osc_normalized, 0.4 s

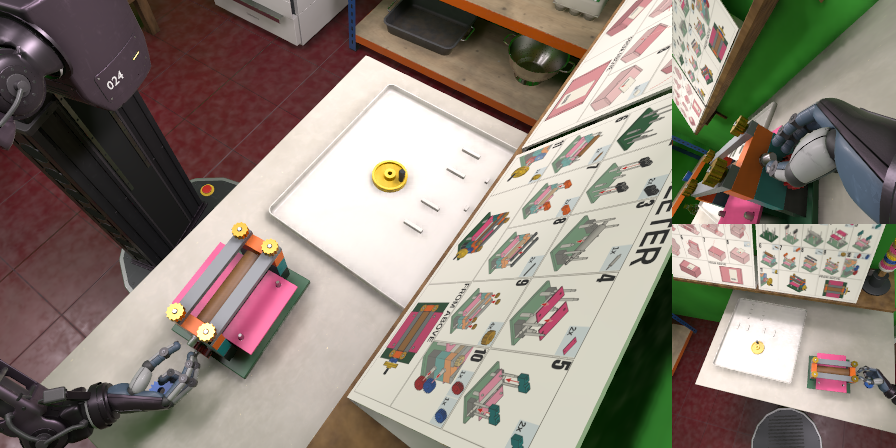R 406 -375 89, 16 99 0, 97 -16 -18, 16, tips 12 25 104, 20 53 106, 5 54 105, -8 33 55, -18 33 50. Base. Camera 716 -427 802, -22 43 -88, 92 38 -4

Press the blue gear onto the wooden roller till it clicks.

[-0.002, -0.019, 0.003, 0.000, 0.000, 0.000, 0.60, 0.000, 0.000, 0.000, 0.000, 0.000, 0.000, 0.000, 0.000, 0.000, 0.000, 0.000, 0.000, 0.000, 0.000, 0.000, 0.000, 0.000, 0.000]
